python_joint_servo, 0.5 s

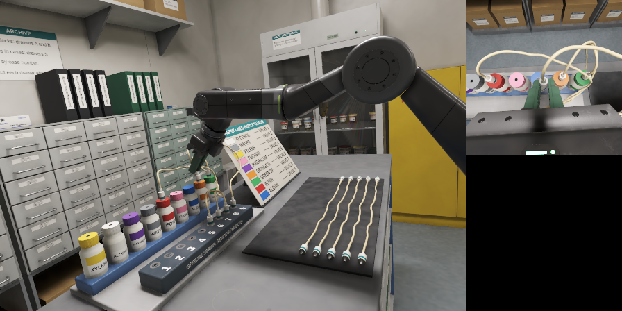R joints 2 52 33 1 58 -5, 866 -92 181, 61 -1 -79, 4 -100 4, 13. Torso joints 339. Base. Camera 331 519 356, 53 -82 -19, -85 -52 -13
arm.servo_j([0.039, 0.903, 0.570, 0.019, 1.009, -0.091])
arm.gripper.move(0.013)
torso.move(0.339)
base.move(0.000, 0.000, 0.000)

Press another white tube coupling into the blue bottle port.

arm.servo_j([0.019, 0.921, 0.593, 0.013, 0.896, -0.019])
arm.gripper.move(0.000)
